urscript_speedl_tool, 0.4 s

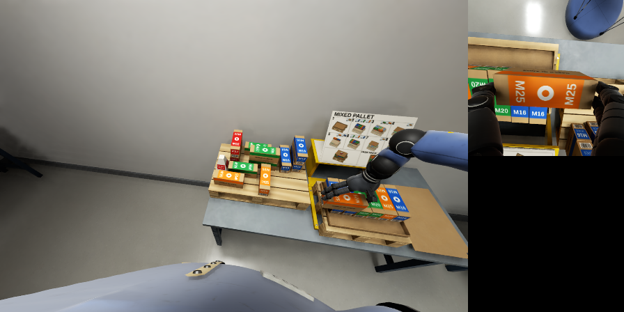R 523 722 349, 0 100 0, -99 0 14, 152, tips 0 -99 172, 15 97 174, -15 97 174. Base. Camera 994, 0 76 64, 100 1 0

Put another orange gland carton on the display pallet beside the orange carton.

speedl(in_tool([0.044, -0.229, 0.000, 0.00, 0.00, 0.00]), a=5)
rq_move(0)
set_thumb([0.000, 0.000, 0.000])
set_index([0.000, 0.000, 0.000])
set_middle([0.000, 0.000, 0.000])
set_base([0.000, 0.000, 0.000])
